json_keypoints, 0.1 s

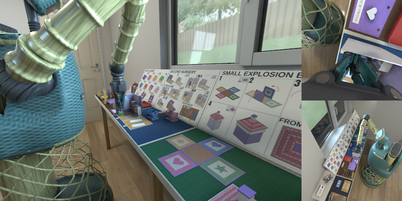R 390 69 71, 0 0 -100, 96 29 0, 2. Camera 414 -787 304, 18 95 -24, 98 -20 -5
{"arm": {"points": [389.6, 69.0, 191.3, 379.3, 65.8, 71.3, 399.9, 72.0, 71.3]}}

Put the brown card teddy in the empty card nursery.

{"arm": {"points": [389.6, 68.7, 186.2, 380.1, 65.9, 66.2, 399.3, 71.6, 66.2]}}
